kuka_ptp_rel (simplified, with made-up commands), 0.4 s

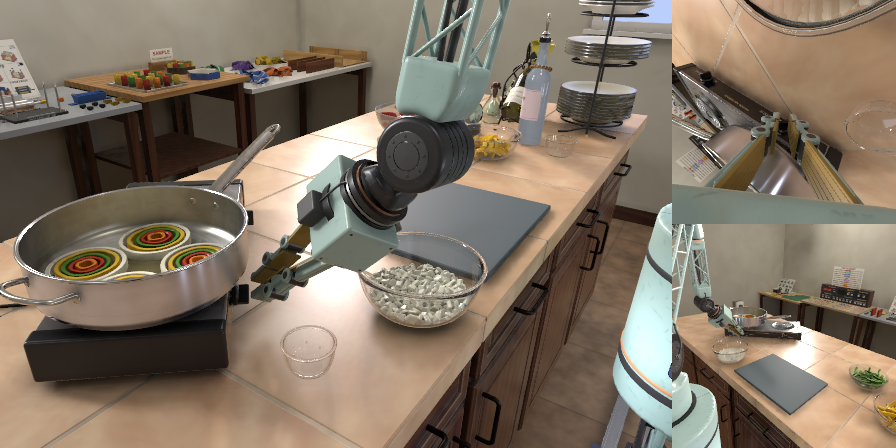R joints 38 40 130 54 -37 -57, 511 -592 69, 8 -69 -72, 64 59 -50, 18. Torso joints 193. Base. Camera 1004 -106 493, -73 -53 -43, -59 81 0

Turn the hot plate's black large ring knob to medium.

PTP_REL {A1 0.47, A2 0.91, A3 -0.74, A4 -0.72, A5 0.01, A6 0.29}
GRIP(40.7)
